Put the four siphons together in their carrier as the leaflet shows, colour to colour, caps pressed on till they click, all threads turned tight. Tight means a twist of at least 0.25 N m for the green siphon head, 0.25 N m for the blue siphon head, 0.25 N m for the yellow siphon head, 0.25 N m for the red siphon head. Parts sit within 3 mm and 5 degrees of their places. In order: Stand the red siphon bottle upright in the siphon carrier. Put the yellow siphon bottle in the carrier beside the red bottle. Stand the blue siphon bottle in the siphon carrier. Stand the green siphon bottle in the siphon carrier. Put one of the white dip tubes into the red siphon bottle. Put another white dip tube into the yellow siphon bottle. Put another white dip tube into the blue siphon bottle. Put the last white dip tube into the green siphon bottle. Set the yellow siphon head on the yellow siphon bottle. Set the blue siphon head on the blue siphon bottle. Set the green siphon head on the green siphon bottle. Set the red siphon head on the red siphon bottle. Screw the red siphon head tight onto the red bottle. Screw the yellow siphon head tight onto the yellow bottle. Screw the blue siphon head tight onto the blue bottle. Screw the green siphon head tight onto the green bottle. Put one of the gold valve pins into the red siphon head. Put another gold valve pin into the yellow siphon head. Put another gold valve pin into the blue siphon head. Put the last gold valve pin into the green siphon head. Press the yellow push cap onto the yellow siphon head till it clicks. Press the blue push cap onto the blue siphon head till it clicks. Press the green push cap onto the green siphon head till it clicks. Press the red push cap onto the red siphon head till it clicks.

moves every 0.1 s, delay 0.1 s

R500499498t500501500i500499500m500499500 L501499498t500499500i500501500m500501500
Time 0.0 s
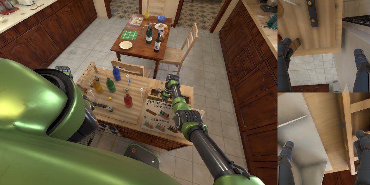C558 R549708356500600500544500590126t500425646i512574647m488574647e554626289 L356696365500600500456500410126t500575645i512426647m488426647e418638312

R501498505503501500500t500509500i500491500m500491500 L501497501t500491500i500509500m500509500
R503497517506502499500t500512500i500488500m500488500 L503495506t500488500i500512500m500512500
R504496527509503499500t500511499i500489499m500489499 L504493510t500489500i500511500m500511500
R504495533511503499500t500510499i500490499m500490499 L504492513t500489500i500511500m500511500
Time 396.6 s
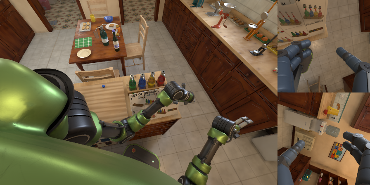C558 R648660293594524525512409541080t500451645i512547646m488548646e550657219 L569661333522595524597481486053t500536645i512465647m488466647e475654283

hold
R499502500 L499502500
R499508500e501509501 L499508500e501509501
R499517499e501518501 L499518499e500518500
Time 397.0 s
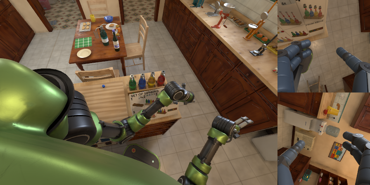C558 R648660293594524525512409541080t500451645i512547646m488548646e550657219 L569661333522595524597481486053t500536645i512465647m488466647e475654283

R499526499e500525500 L499527499e499526500
R499531499e499528499 L499531499e498528499
R499531499e500528499 L499531499e499528499
R498530499e500528500 L499530499e499528500
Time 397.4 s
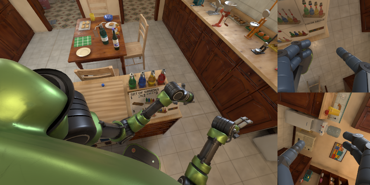C558 R648661293594524525512409541080t500451645i512547646m488548646e550657219 L569662333522595523597481486053t500536645i512465647m488466647e475654283

R498527499e500528501 L499527499e500528500
R499525499e501528501 L499525500e501528501
R499519499e502527503 L499519500e503526502
R499511499 L499511500
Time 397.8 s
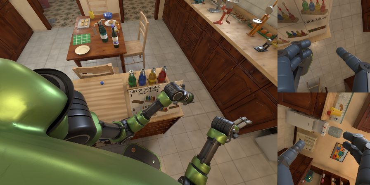C558 R648662293594524525512409541080t500451645i512547646m488548646e550657218 L569663333522595524597481486053t500536645i512465647m488466647e474654283

hold
R499501500
hold
hold
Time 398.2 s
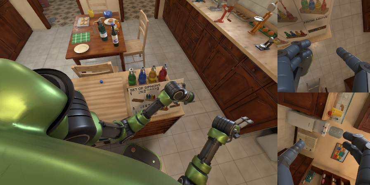C558 R648660293594524525512409541080t500451645i512547646m488548646e550657219 L569661333522595524597481486053t500536645i512465647m488466647e475653283

hold
L495490501499499499500t500495500i500505500m500506500
L489479504498498499500t500488500i500512500m500512500
L476468510495497498500t500488500i500512500m500513500
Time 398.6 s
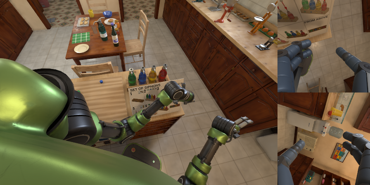C558 R648660293594524525512409541080t500451645i512547646m488548646e550657219 L568660333522595523597481486048t500533645i512467647m488468647e475653283

L462464515493495498500t500488500i500512500m500512500
L449465518492493497500t500497499i500503499m500504499
L440469520492492498500t500488496i500510497m500510497
L434475520493492498500t500499500i500502500m500502500
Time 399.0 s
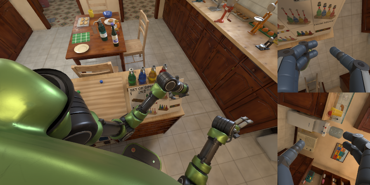C558 R648660293594524525512409541080t500451645i512547646m488548646e550657219 L556649338524596517597477493024t500521645i512479646m488481646e474653286

L431480520494492499500t500490497i500509498m500509497
L430484519495491500500t500502502i500500501m500499501
R499499499 L429488517496491501500t500496499i500504499m500504499
L428491516496490501500t500488495i500510497m500510497
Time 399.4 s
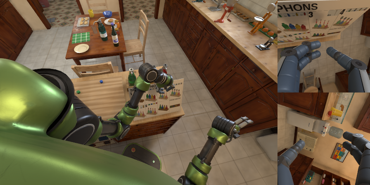C558 R648660293594524525512409541080t500451645i512547646m488548646e550657219 L535642345524596513597475504013t500515644i512485645m488486645e468654288

L427495514497490502500t500503501i500498501m500497501
L426497513497489502500t500507503
L426500511498489503500
L426503510498488503500
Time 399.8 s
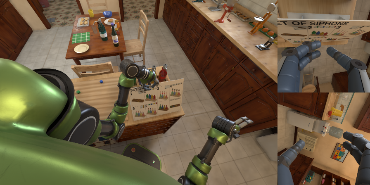C558 R648660293594524525512409541080t500451645i512547646m488548646e550657219 L512640349522597512596476516014t500516644i512485646m488485646e461655288

L427505508498488504500
L427508507498487504500
L427509505498487504500
L427512504498487504500
